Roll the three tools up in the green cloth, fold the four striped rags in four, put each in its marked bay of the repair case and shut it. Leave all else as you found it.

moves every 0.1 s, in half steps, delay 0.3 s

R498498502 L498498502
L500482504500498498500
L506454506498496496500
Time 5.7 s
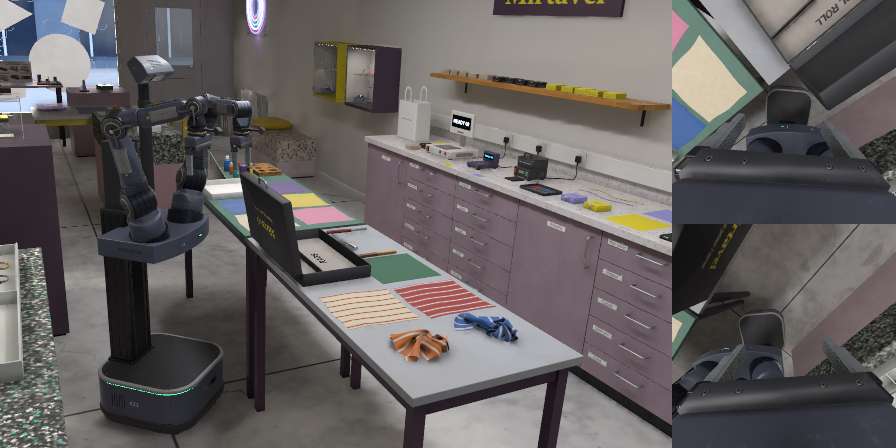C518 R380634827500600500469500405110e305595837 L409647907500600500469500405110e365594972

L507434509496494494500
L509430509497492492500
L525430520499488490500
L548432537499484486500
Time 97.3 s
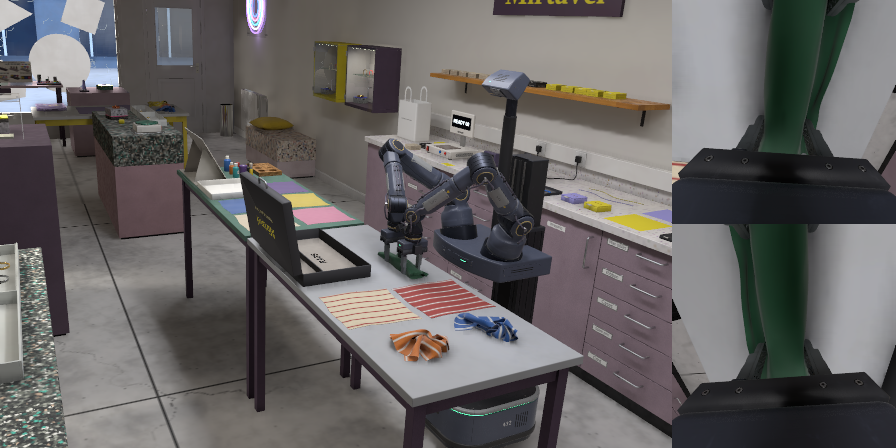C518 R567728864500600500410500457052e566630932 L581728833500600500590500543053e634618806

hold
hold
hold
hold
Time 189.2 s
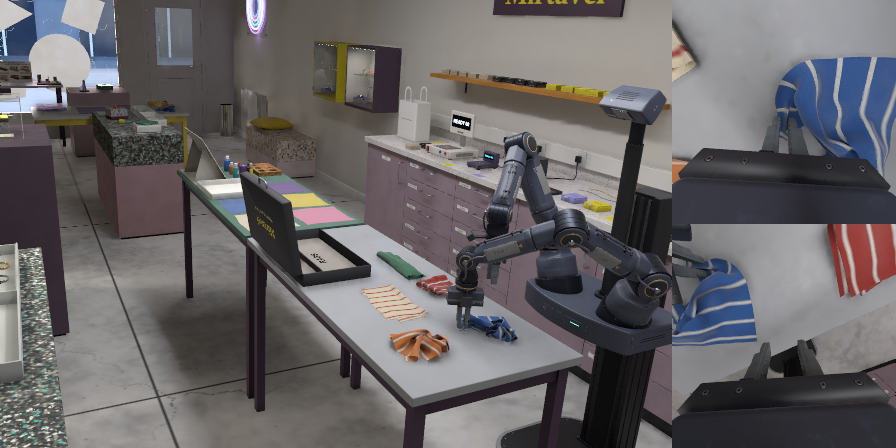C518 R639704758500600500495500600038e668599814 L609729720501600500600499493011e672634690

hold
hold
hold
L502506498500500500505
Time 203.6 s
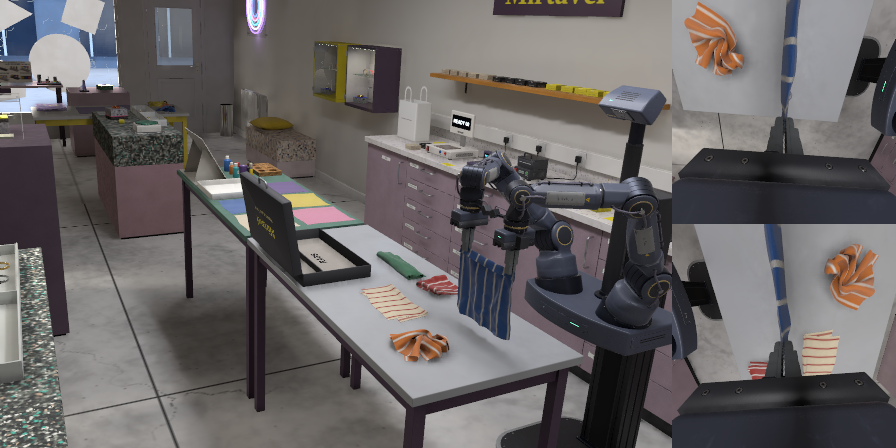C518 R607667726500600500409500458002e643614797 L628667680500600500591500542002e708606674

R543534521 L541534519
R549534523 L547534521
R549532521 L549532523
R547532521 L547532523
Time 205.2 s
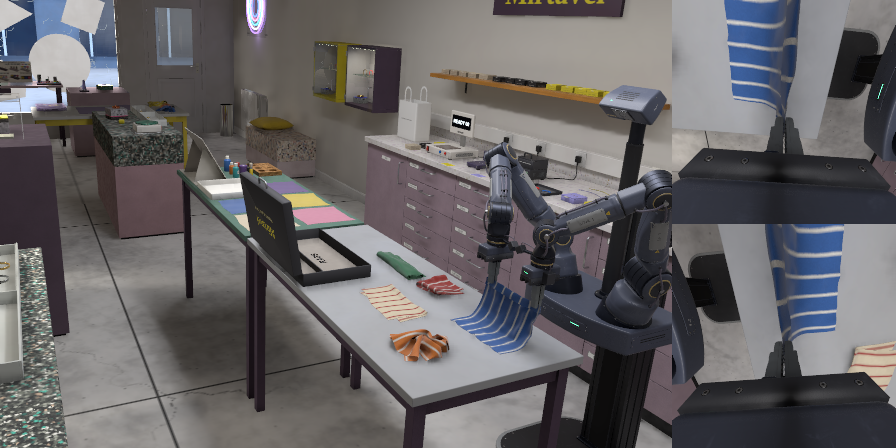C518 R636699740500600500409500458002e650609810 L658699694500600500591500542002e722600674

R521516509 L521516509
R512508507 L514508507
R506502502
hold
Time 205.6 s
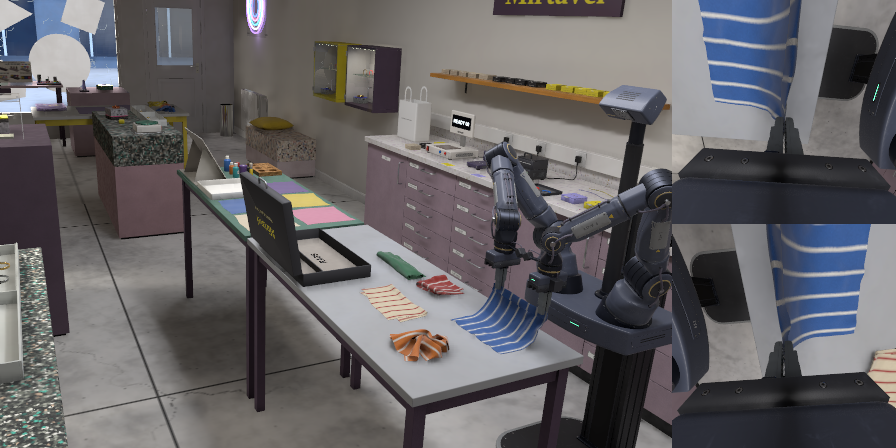C518 R642705743500600500409500458002e650609811 L664705697500600500591500542002e723600674

hold
hold
hold
L500500502
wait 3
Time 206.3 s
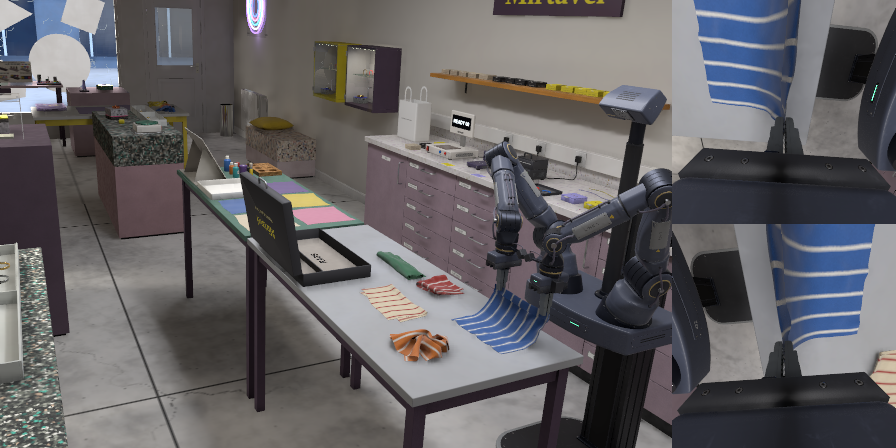C518 R643705744500600500409500458002e650608811 L665705698500600500591500542002e723599674

L502498500
R496500498498500502500 L496500498500500502500
R484504493498500506500 L484504493498500506500
R473508490495500510500 L473508488495500510500
R463510485493498514500 L463510485493500514500
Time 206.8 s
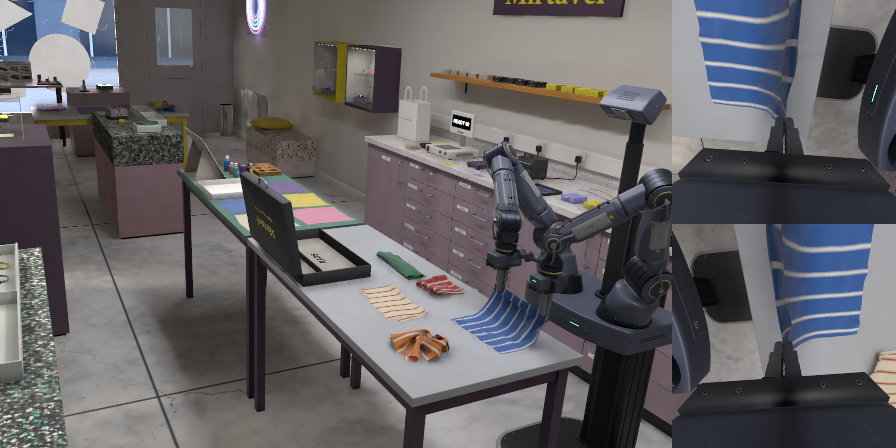C518 R643705743500600500409500458002e650608811 L665706698500600500591500542002e723600674

R459512483493498516500 L459512483493498516500
R457514481493500518500 L457514483491498517500
R459516483491500517500 L459514483491500517500
R459518483491500517500 L459518483491500517500
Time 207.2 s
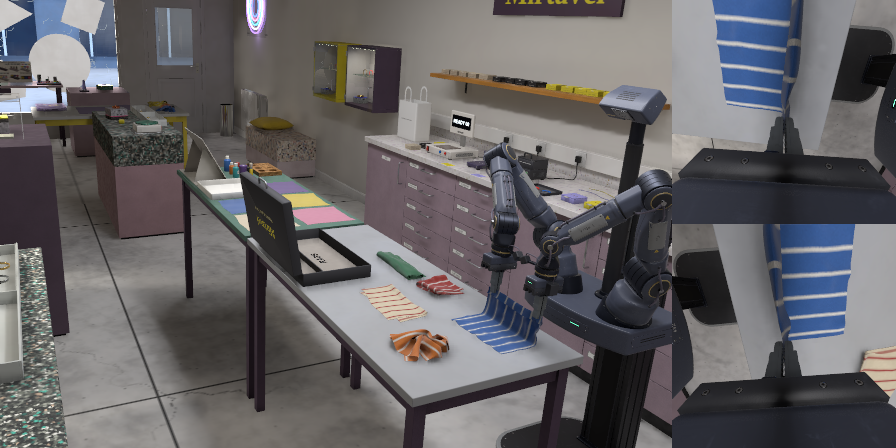C518 R637707741492600496410491457002e649609810 L658708695492600497590508542002e721600674

R461520485491500517500 L461520485493500518500
R461522483491500517500 L461522485493500518500
R465522486493500518500 L465520486493500518500
R471518488493500516500 L471520488493500516500
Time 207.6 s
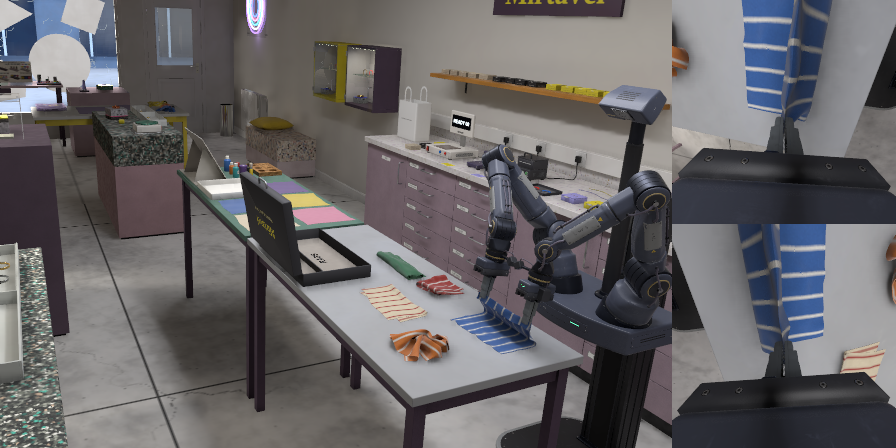C518 R627711737481598491412478458002e647610808 L649711691481598491588522542002e716601676

R477516490495500512500 L477516490493500512500
R482514493495500510500 L481514491493500510500
R488508495 L486508493495500508500
R496502500498500504500
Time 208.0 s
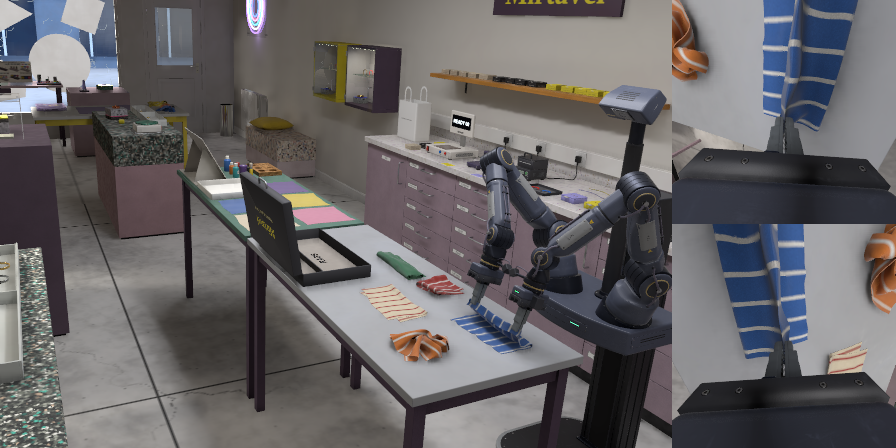C518 R620716734470594486415466460002e645612804 L642716689470594486585533540002e710603678

hold
L502498500
hold
hold
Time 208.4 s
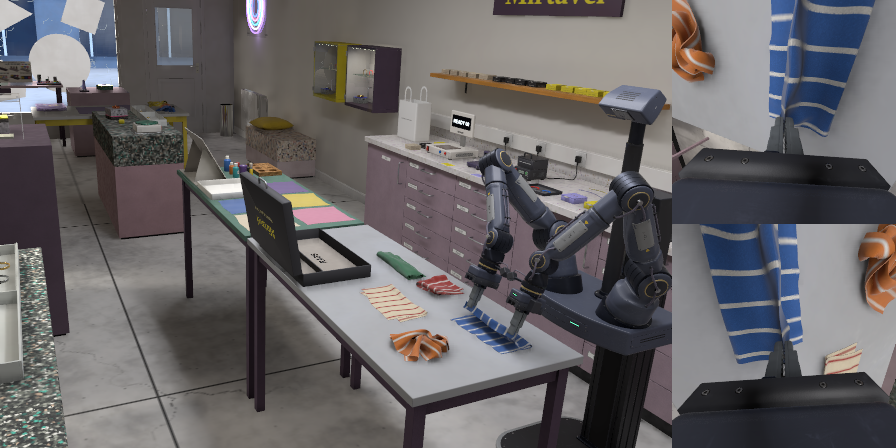C518 R618718733466593484416463460002e644613802 L639718688466593484584538539002e707603681

R496504498e490510499 L498504500
R490508495500500502500 L494510498500500502500
R484514493 L488516493500500504500
R483516491498500504500 L486518493
R485518491 L488520495500500500500
R486520493500500500500 L492522495500500496500
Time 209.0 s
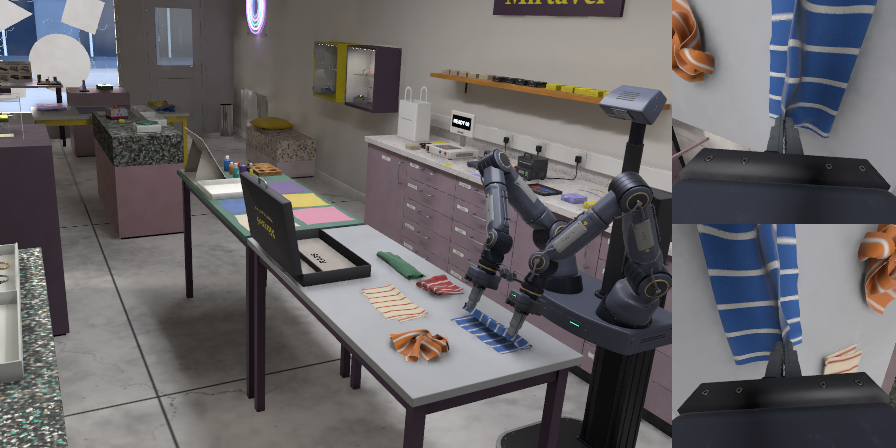C518 R617719733466593484416462460002e642614802 L638719687466593484584538539002e706604681

R490522497505500490500 L496522496505500488500
R496522500509500483500 L500522498509500483500
R502520500511500479500 L502518500511500479500
R504516500511500479500 L506514502510500477500
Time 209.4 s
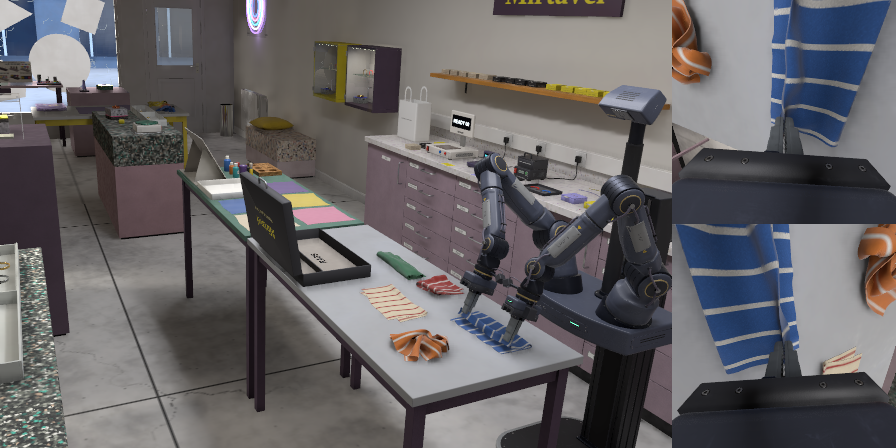C518 R613723731465592483417461461002e639617800 L636723686466593484584538539002e701607681

R504510500512500477500 L504508502510500477500
R504506502512500477500 L504506502511500479500
R504504500509500479500 L502504500511500481500
R504504500507500480500 L502504500509500483500
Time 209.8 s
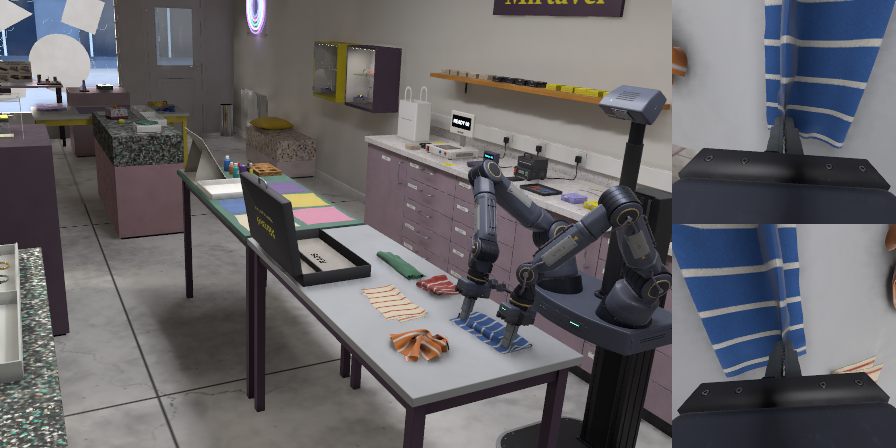C518 R612727731479597490412477458002e634623798 L636728686480598490588522542002e697613673

R502502500507500484500 L502502502507500486500
R502502500505500488500 L502502502505500488500
hold
R502500502502500498500 L502502500502500498500
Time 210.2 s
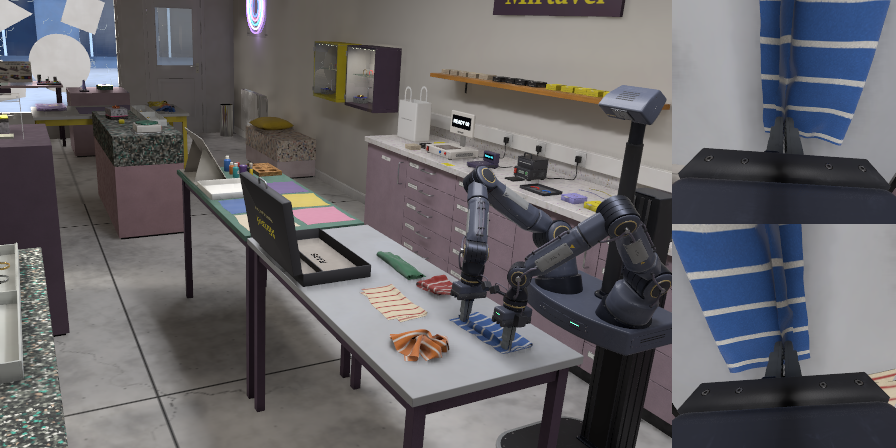C518 R613729731495600497410494457002e630629798 L636729686495600498590506542002e695618668

hold
hold
hold
hold
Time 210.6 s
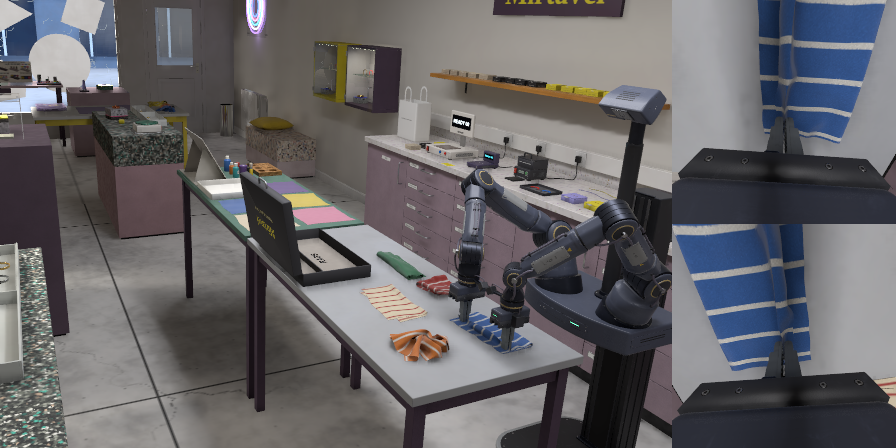C518 R613729731500600500410500457002e629631797 L636729686500600500591500543002e693620667

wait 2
R498500500500500500540 L502502500498500500540
R494500498 L500502500
R492502497 L498502498
R492502495 L498502498
hold
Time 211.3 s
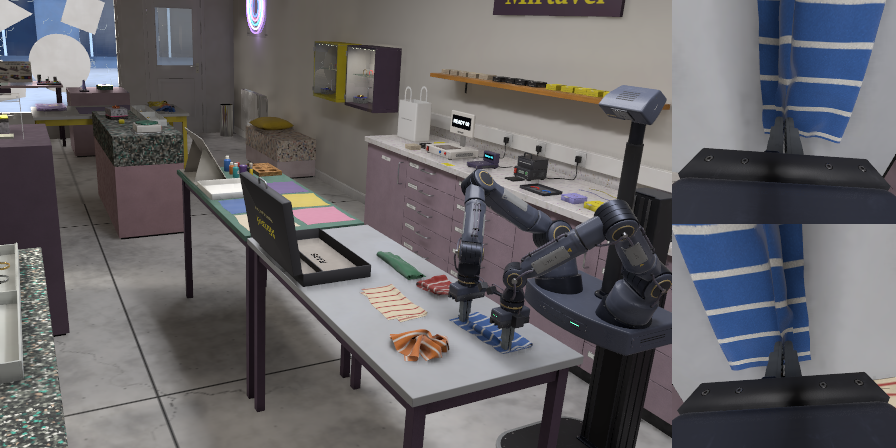C518 R612729731500600500410500457002e629631797 L636729686500600500591500542002e693620667

hold
hold
hold
hold
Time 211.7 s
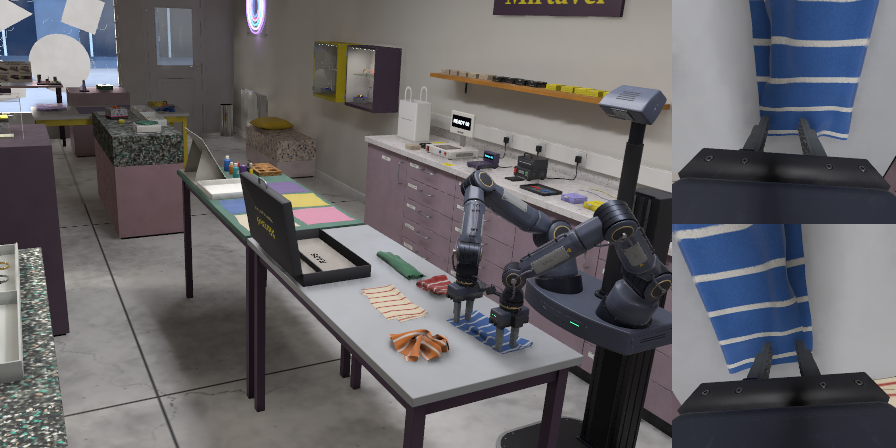C518 R611729730500600500410500457040e629632796 L635729686500600500591500542042e693620667

R502476502500502500500 L500492500
R502452500500504500500e511482513 L500482500
R508440495500516500500e515476509 L502470500
R515446491500528500500 L502462498
R517456489500534500500 L500458494
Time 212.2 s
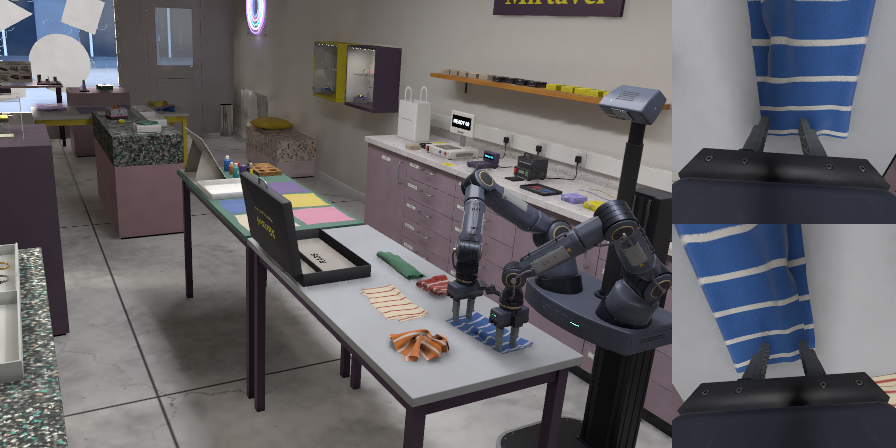C518 R611726730500600500409500458042e629631796 L635728686501600500591499542042e693620667

R517468489500534500500 L499460490
R517474489500534500500 L499464486
R519476489500536500500 L497464482
R519478489500536500500 L497464480
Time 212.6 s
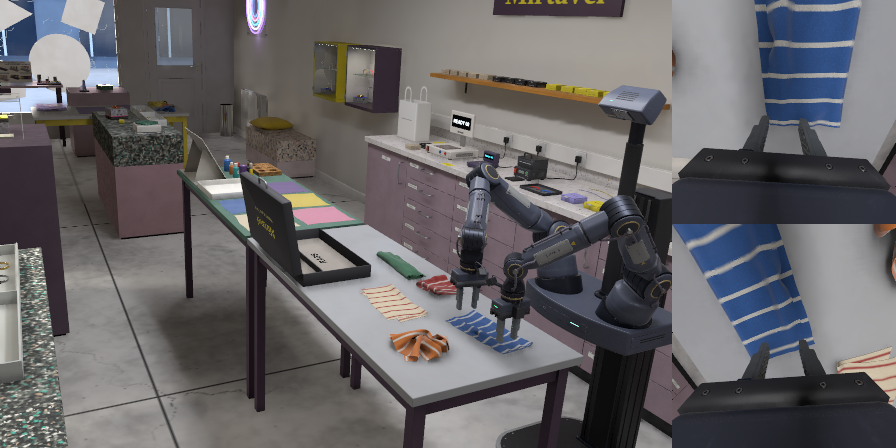C518 R613716728500600500403500476042e633625797 L635720685500600500591500542042e697617667

R517480489500536500500 L497466480
R517482489500534500500 L497466480
R517484489500534500500 L495468480
R517488487500534500500 L494466478
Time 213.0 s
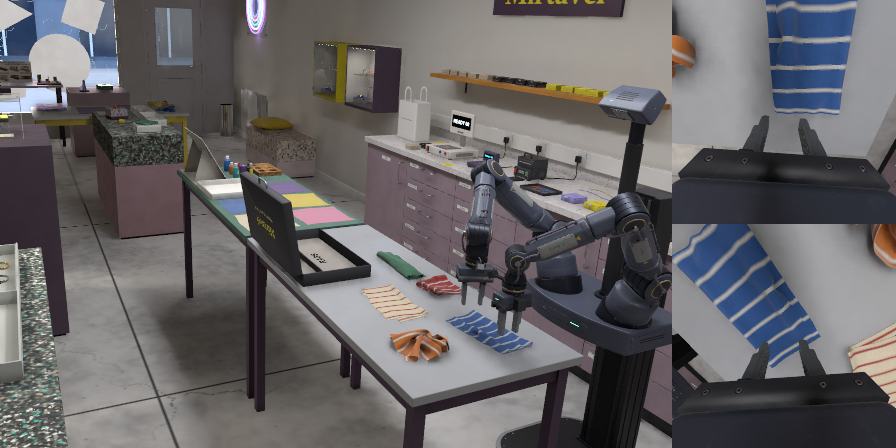C518 R616712726500600500400500499042e636621795 L634714681500600500591500542042e700615666

R519490487500536500500 L496468478
R517490487500536500500 L494470478
R519490487500534500500e505496488 L492470475
R517494487500534500500 L490470475
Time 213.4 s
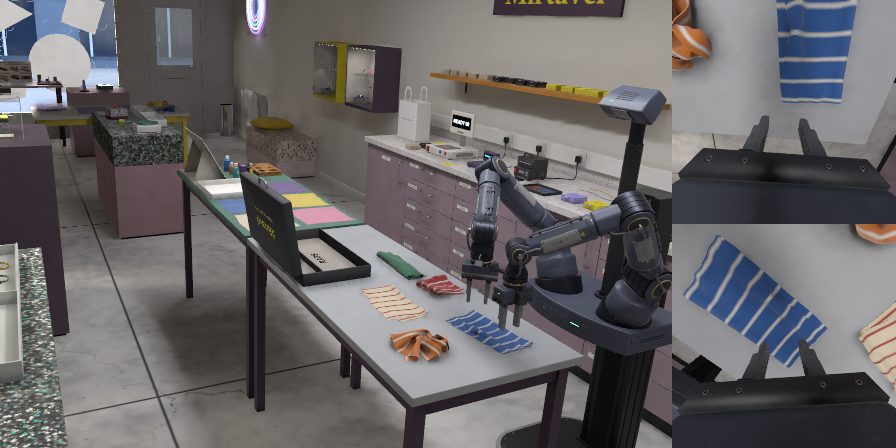C518 R619708723500600500403500524042e639618793 L633707677500600500591500542042e702614666

R519496487500534500500 L490472475
R519496487500534500500 L488472475
R519496485500534500500 L488474475
R517498485500534500500 L486476477
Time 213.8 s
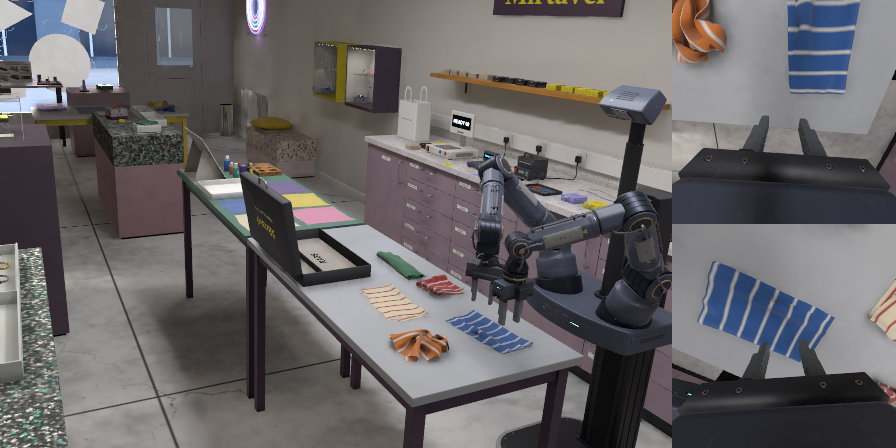C518 R623707720500600500414500551042e641616790 L630700671500600500591500542042e704613665

R519500485500534500500 L484478475
R519500487500534500500 L482480475
R519500487500534500500 L482480475
R517498487500532500500 L483480479
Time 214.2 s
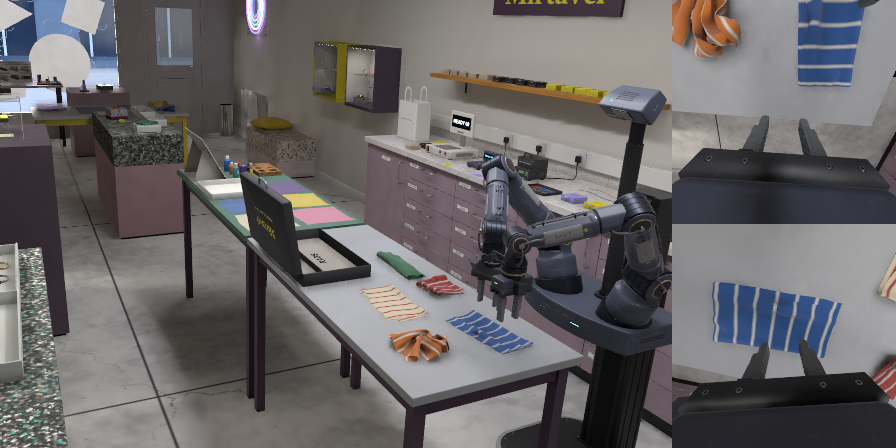C518 R627706717500600500430500571042e643615786 L627695666500600500591500542042e703614664

R515498491500526500500 L485484481
R511498493500520500500 L489486485
R508498495500516502500 L491488487
R506498496500510502500
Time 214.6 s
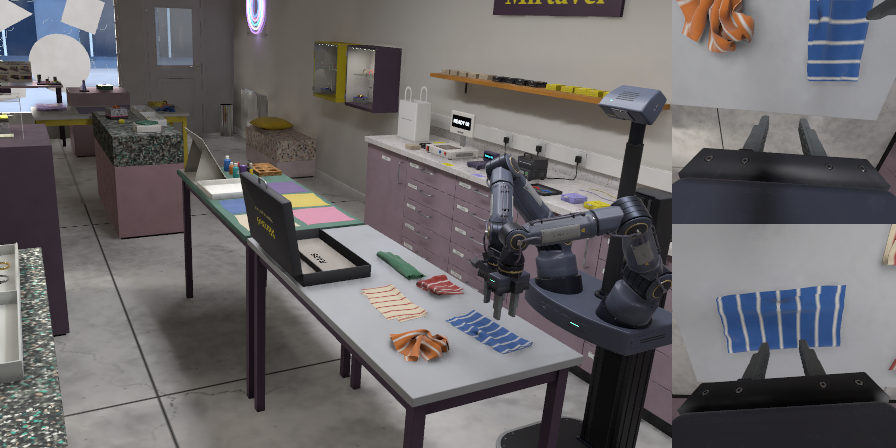C518 R630707714500600500449500586042e645613783 L623691660500600500591500542042e700617664

hold
R502500502
hold
hold
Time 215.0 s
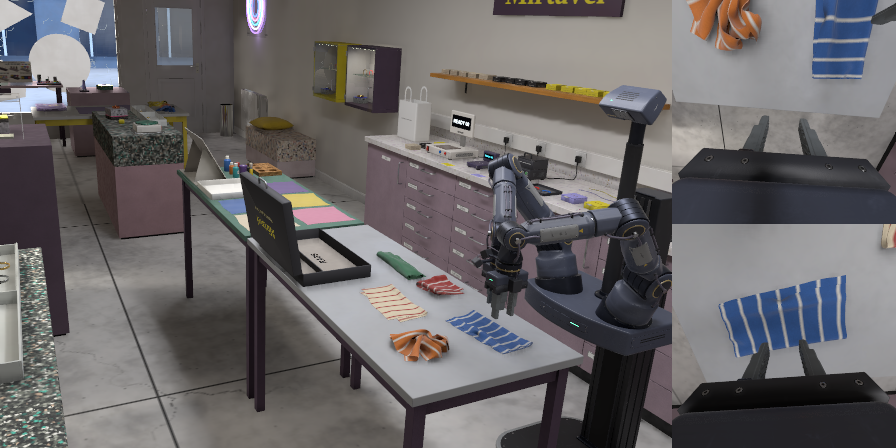C518 R632706713500600500457499590042e646613781 L621689658500600500591500542042e699618664

hold
R498512500500498500508
R496528498500494500500
R494544498500490500500
R492550495498488500500e473530486
R492554497500490500500
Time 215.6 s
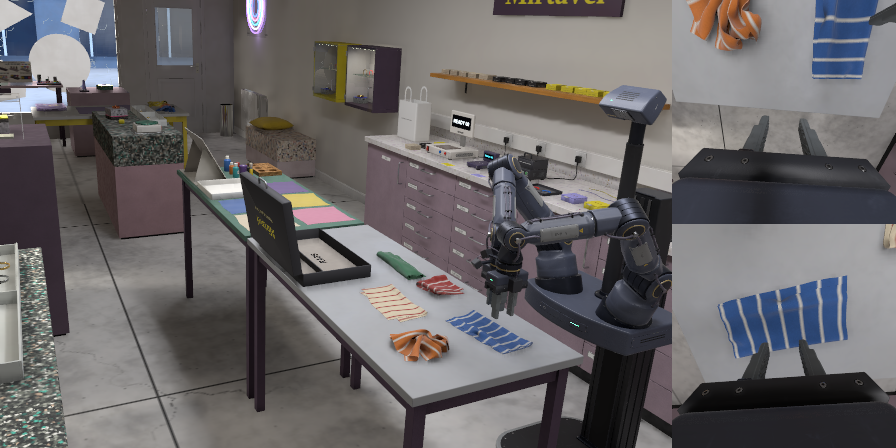C518 R631707712500600500457500590042e646613781 L621689658500600500591500542042e699618664

R492554497500492500500
R496550498500494500500
R498542500
R500534502
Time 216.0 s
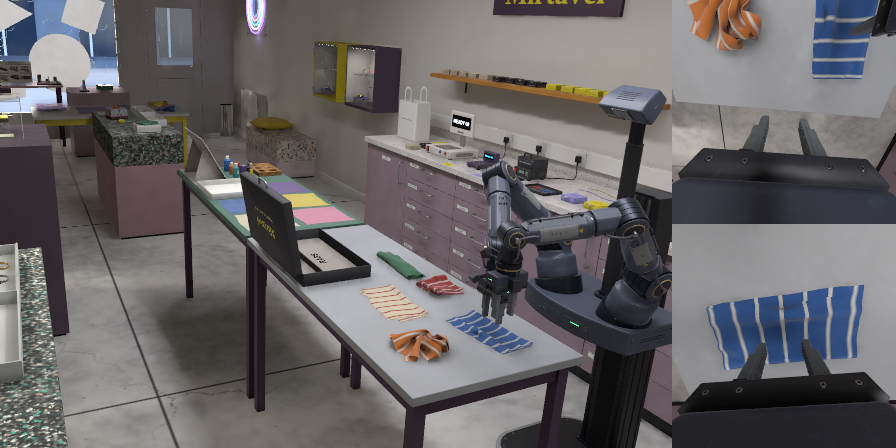C518 R629719711500600501450499586050e641618777 L621689658500600500591500542042e699618664

R502526502
R502516500
R502504500500498500500
hold
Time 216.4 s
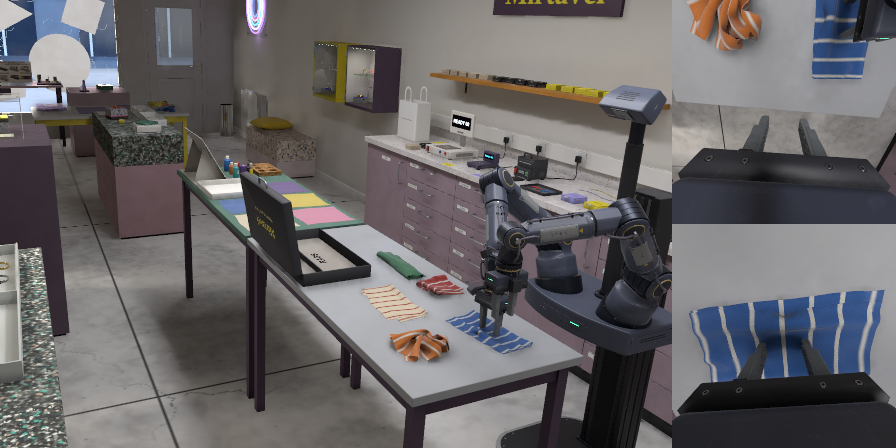C518 R629728711500600500448500585050e639623774 L621689658500600500591500542042e699618664

R502504502500500500500
R502504502500500500495
hold
R502504502500500500500
R502504502500500500495
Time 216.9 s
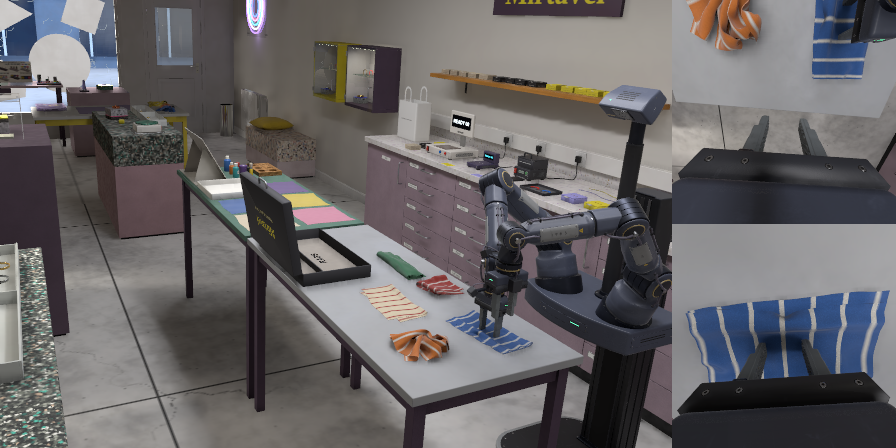C518 R629729711500600500447500585050e638624773 L621689658500600500591500542042e699618664

hold
R502504504500500500495
hold
R502504504500500500495
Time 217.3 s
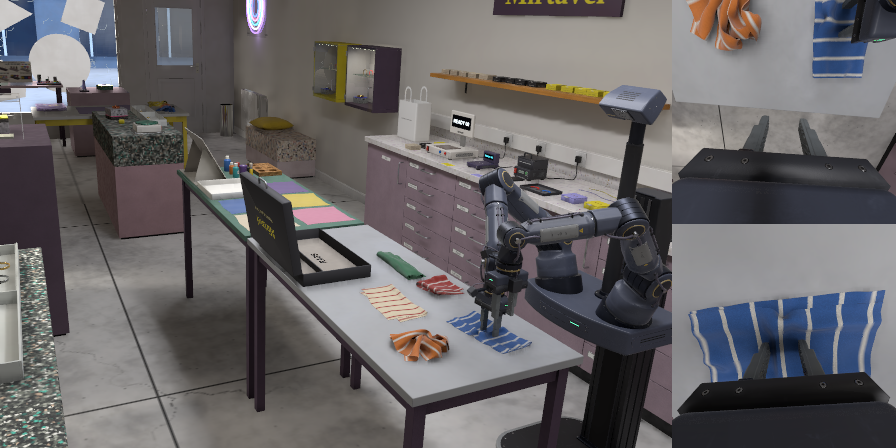C518 R629729711500600500447500585041e638624773 L621689658500600500591500542042e699618664

hold
R502504502500500500495
hold
R502504502500500500495
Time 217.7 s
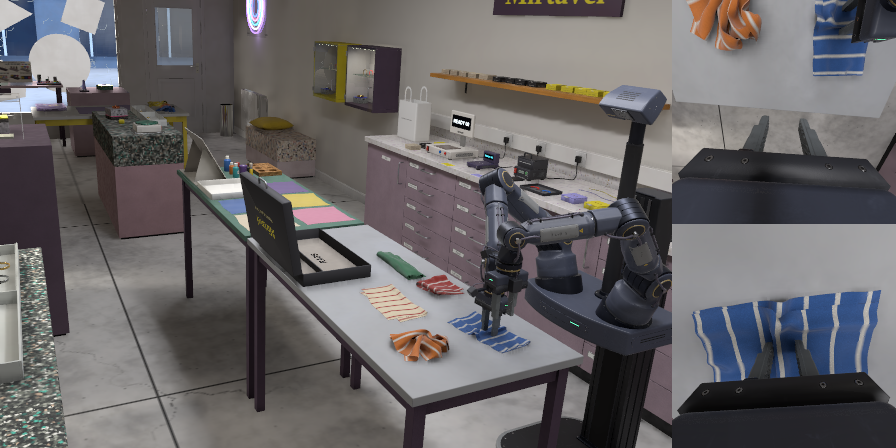C518 R629729711500600500447500585031e638624773 L621689658500600500591500542042e699618664

hold
R502504502500500500495
hold
R500504502500500500495
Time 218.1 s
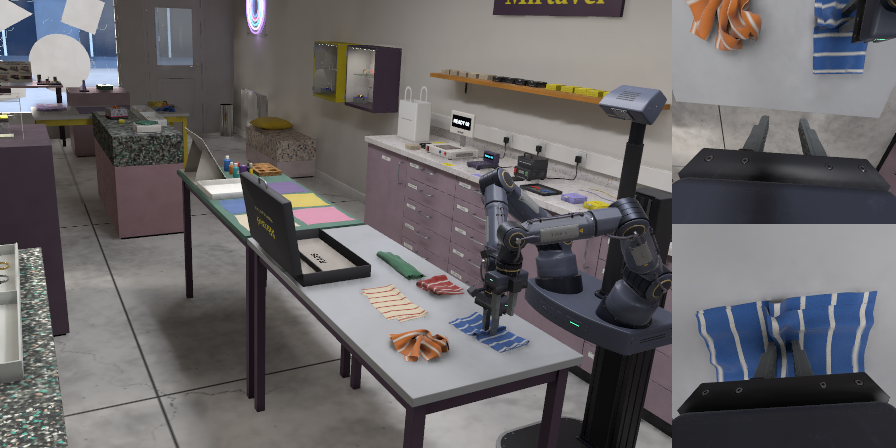C518 R629729711500600500447500585021e639624773 L621689658500600500591500542042e699618664

hold
R500504504500502500496
hold
R502504504502500500497
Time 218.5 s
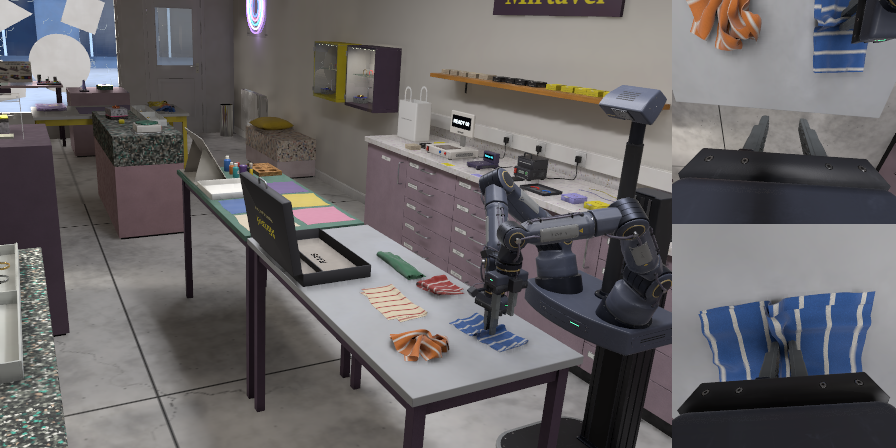C518 R629729711500600500447500585013e638624773 L621689658500600500591500542042e699618664

hold
hold
hold
hold
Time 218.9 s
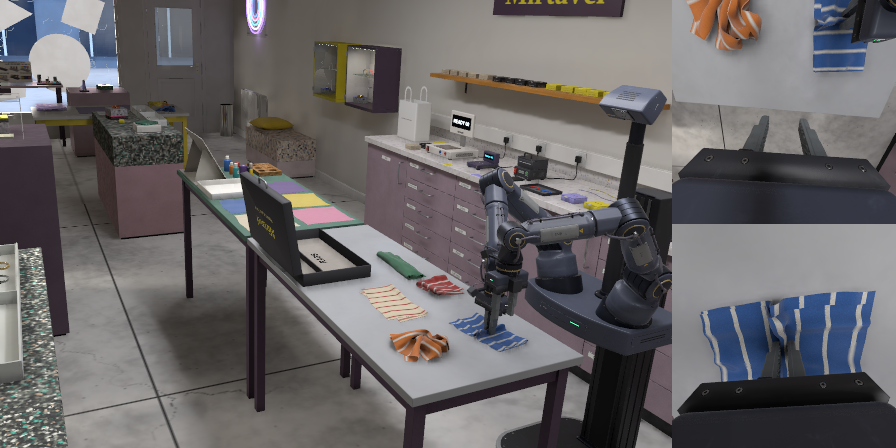C518 R629729711500600500447500585009e639624773 L621689658500600500591500542042e699618664

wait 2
R500488504500500500497
R500470504
R502452504500500500497
R504440504500500500497
R504436506500502500500
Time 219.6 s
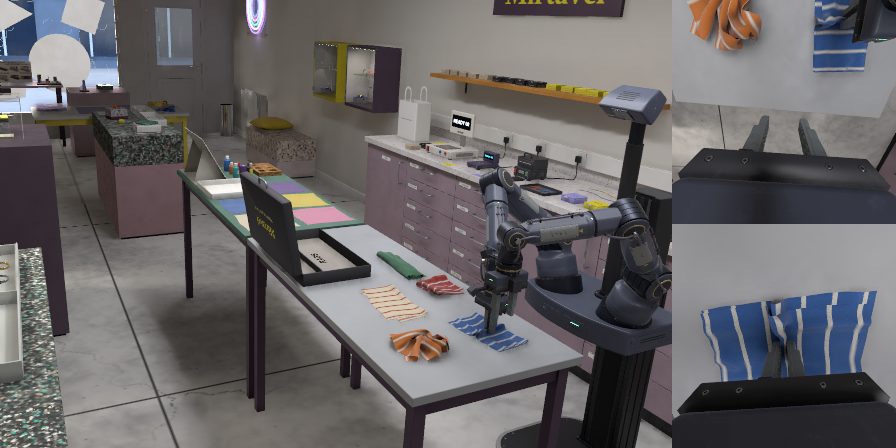C518 R629727711500600500447500585005e639623773 L621689658500600500591500542042e699618664

R503436510e512478527
R503436514500504500500
R505438516500504500500
R506442524500504500500
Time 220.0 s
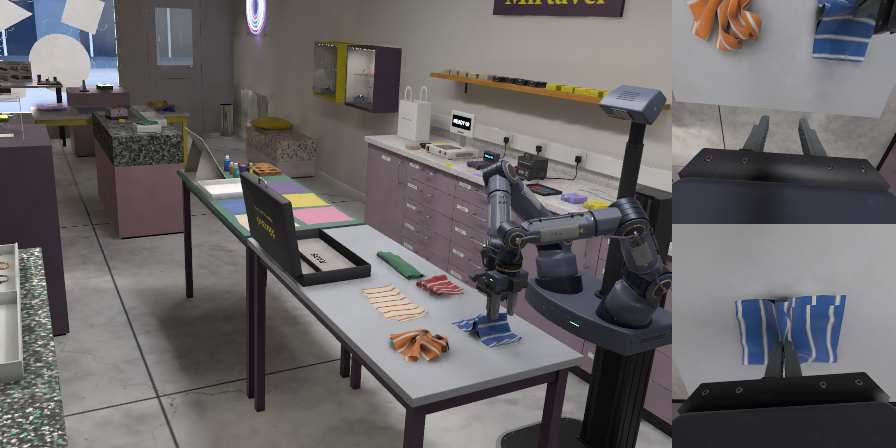C518 R629715712500600500448500585003e642618778 L621689658500600500591500542042e699618664

R508448533498504498500
R509460545496506498500
R508472553496508498500
R508486559494508498500
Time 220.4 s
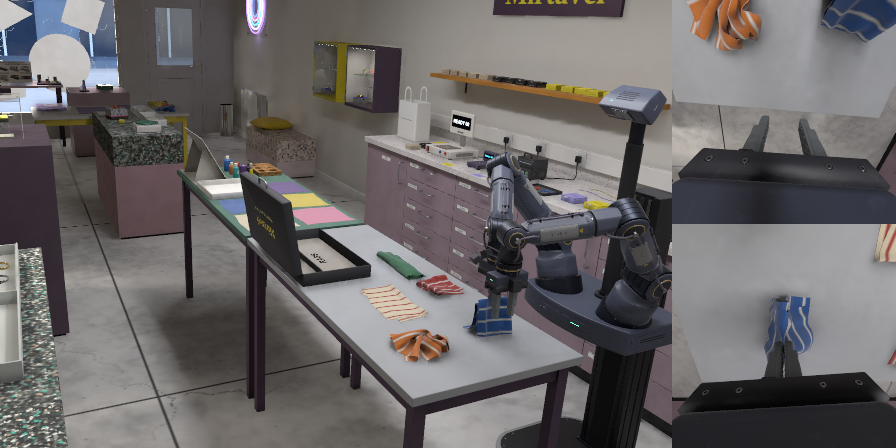C518 R630703716500600500450500587003e646612784 L621689658500600500591500542042e699618664

R508496561494506496500
R506508559492506495500
R502514556488504493500
R494522556486502493500
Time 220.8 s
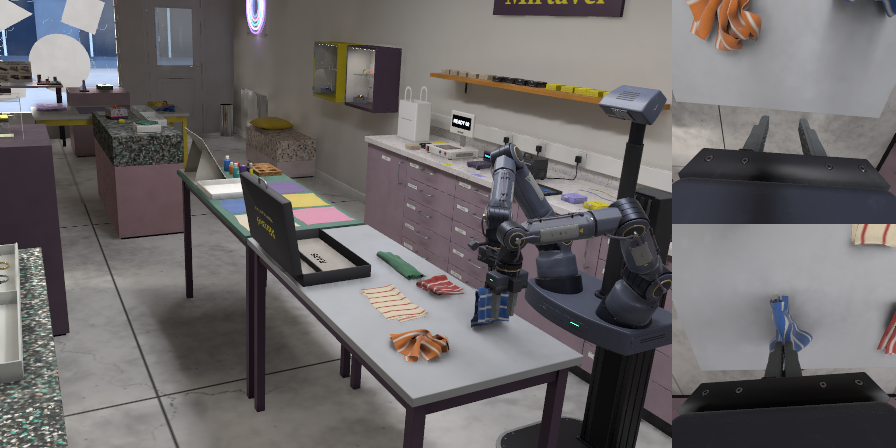C518 R631698727502600496455505589003e651607796 L621689658500600500591500542042e699618664

R489528551484502493500
R487532547483502491500
R485532543483500491500
R483534543481500491500
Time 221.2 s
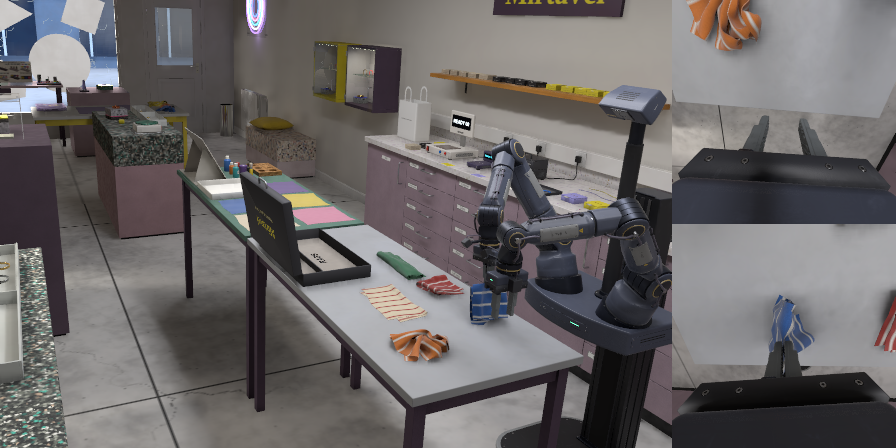C518 R631702739506599487457514589003e655604807 L621689658500600500591500542042e699618664

R483532543481500491500e485524549
R483532543479500491500
R481532541479500491500
R481532541479500491500
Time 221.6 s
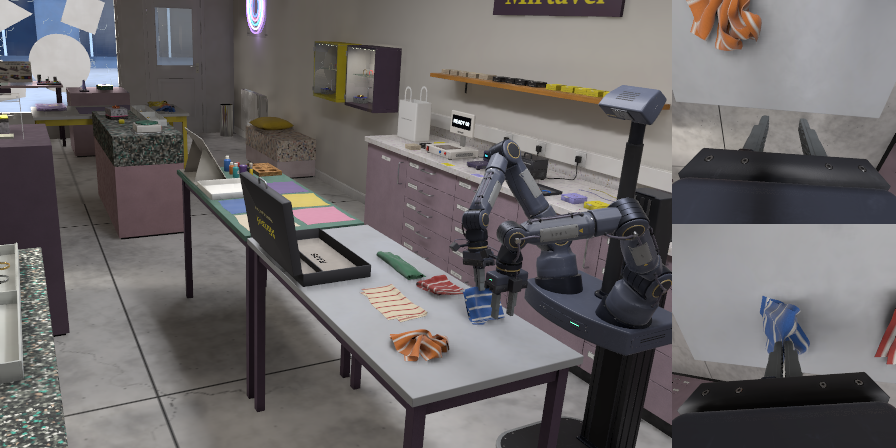C518 R627709748513596474459529587003e654607816 L621689658500600500591500542042e699618664

R481530541479500491500
R483532543477500488500
R483530541477500488500
R484526535477500490500
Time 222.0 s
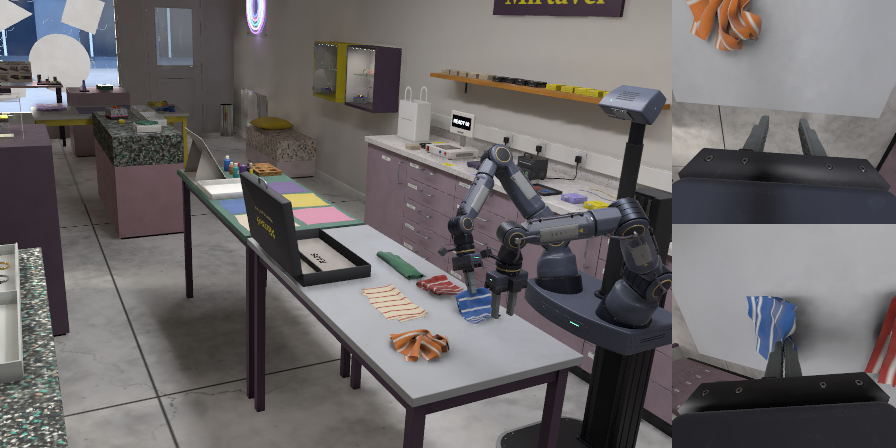C518 R623716757519589459462545581003e651613827 L621689658500600500591500542042e699618664

R486524531479500491500
R490520525484500493500
R495516520488500493500
R497506510
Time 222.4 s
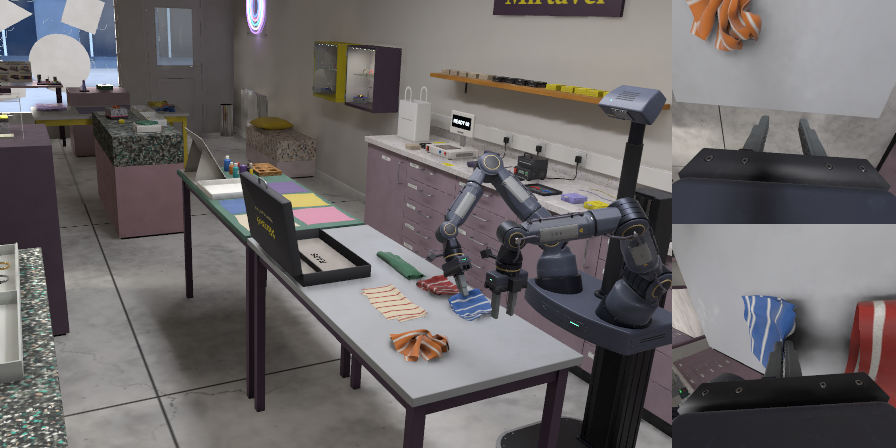C518 R619722765526579445466561572003e647623838 L621689658500600500591500542042e699618664

hold
R502498500
hold
hold
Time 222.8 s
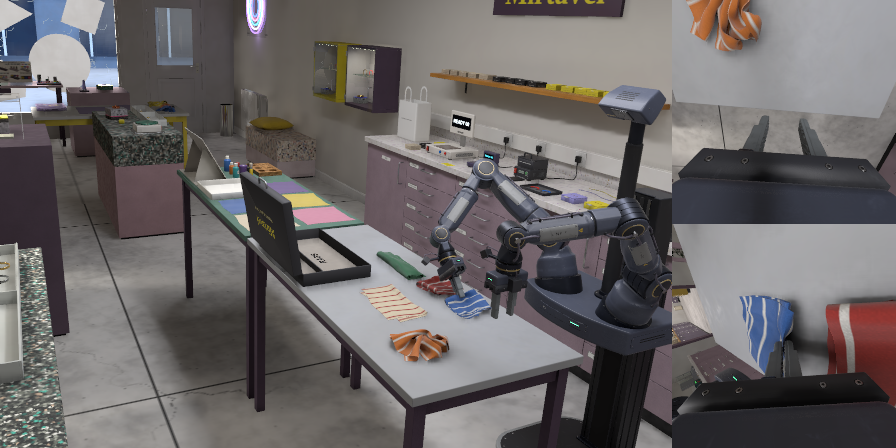C518 R618725769529574440468567567003e646630844 L621689658500600500591500542042e699618664

hold
R502498500498500500525
hold
hold
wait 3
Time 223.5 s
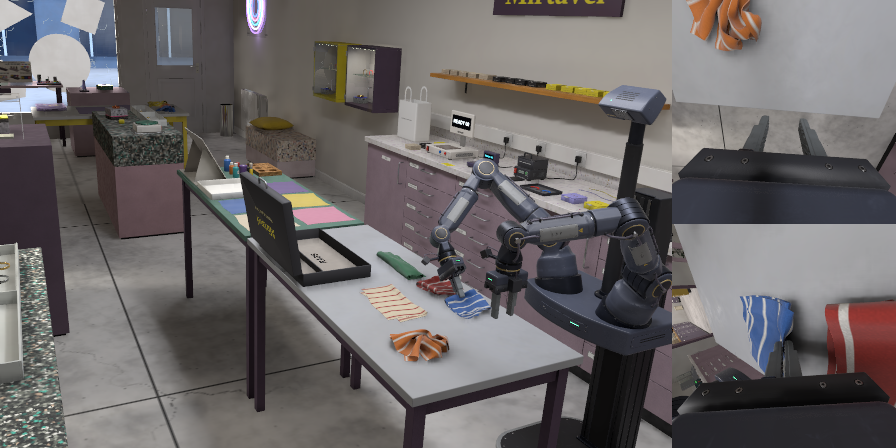C518 R618725769529574439468567567007e646631844 L621689658500600500591500542042e699618664

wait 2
R495488512
R490474523504500502500
R488456525512500507500
R491446517521500509500
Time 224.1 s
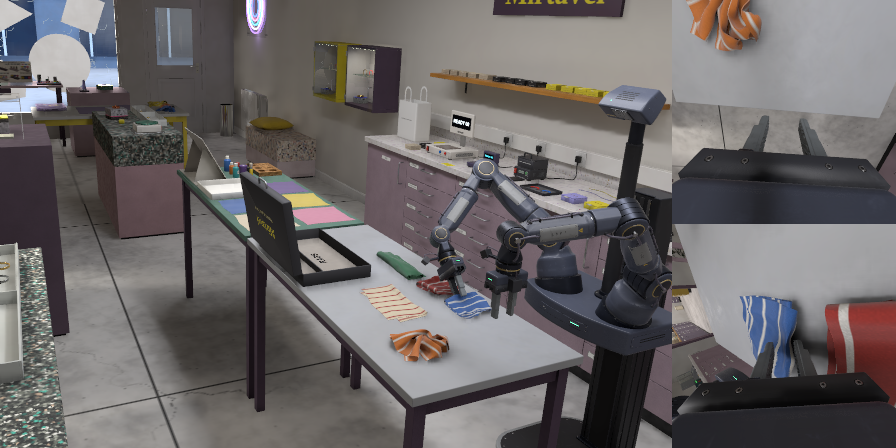C518 R618725769529574439468567567028e646631844 L621689658500600500591500542042e699618664

R496448506527500512500
R500456494529500514500
R503460486531498516500
R505462480531496516500
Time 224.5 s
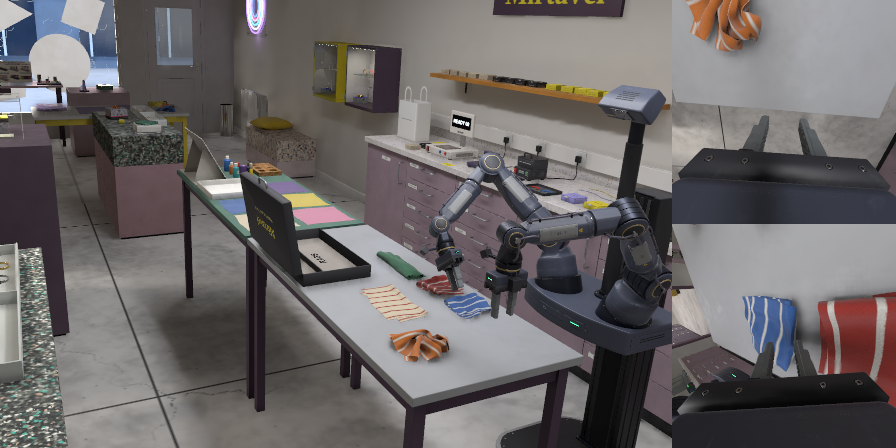C518 R615719773526578443466562571028e651622841 L621689658500600500591500542042e699618664

R504464476531494516500
R504468472529490516500
R504472466527488516500
R505474462527486516500
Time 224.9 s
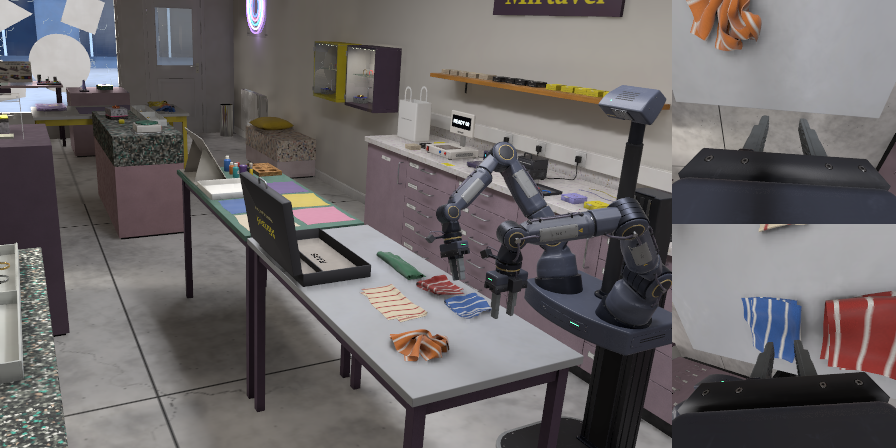C518 R615708771517592465459539583028e657611831 L621689658500600500591500542042e699618664

R504478464523488514500
R504482468519490513500
R504484476515490511500
R503486482513492509500
